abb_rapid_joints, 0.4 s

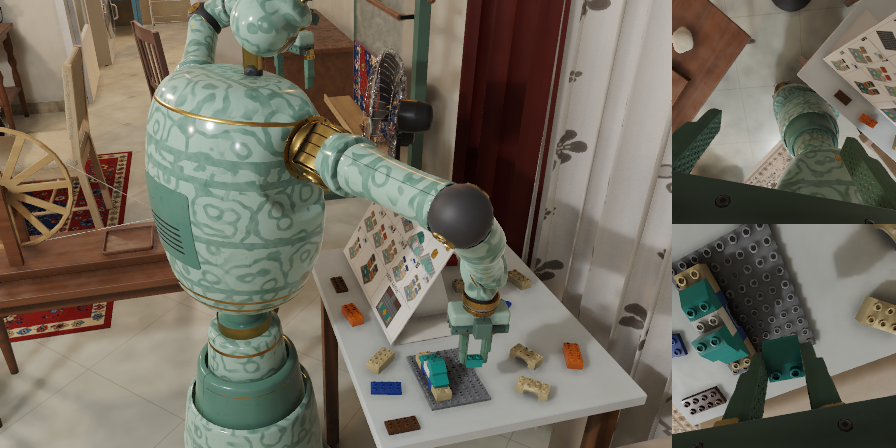R joints 54 100 -94 121 -127 54 -36, 254 -478 92, 0 0 -100, 79 -61 0, 30. L joints 131 54 -84 124 -105 133 -154, 351 221 488, 1 1 -100, 1 -100 -1, 110. Torso joints 333. Base. Camera -568 -1041 932, 56 67 -49, 76 -64 -1
T_ROB_R: MoveAbsJ [54.1,99.5,-94.3,120.8,-127.2,54.2,-36.2], vmax, fine, tool0;
T_ROB_R: g_MoveTo 30.5;
T_ROB_L: MoveAbsJ [130.9,54.3,-84.4,124.0,-104.7,133.2,-153.6], vmax, fine, tool0;
T_ROB_L: g_MoveTo 110.0;
Set_torso [333.3];
Set_base [0.0,0.0,0.0];

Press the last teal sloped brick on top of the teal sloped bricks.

T_ROB_R: MoveAbsJ [50.3,98.3,-95.3,135.5,-144.9,59.6,-25.7], vmax, fine, tool0;
T_ROB_R: g_MoveTo 0.0;
